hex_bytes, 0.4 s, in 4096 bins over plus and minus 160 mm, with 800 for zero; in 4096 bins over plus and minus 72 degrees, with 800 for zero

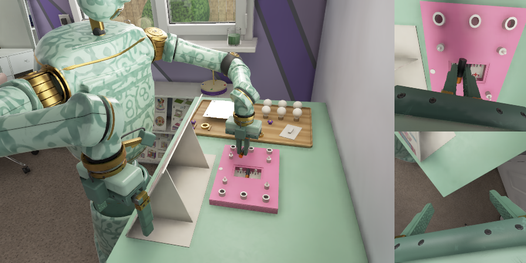R -168 418 374, 1 100 0, 85 0 -52, 110. L 118 611 814, -1 100 0, 91 1 -41, 13. Base. Camera 700, -4 54 84, 100 7 0

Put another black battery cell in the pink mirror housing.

80080080080080080000067D81796F8037F6749FFF800800800
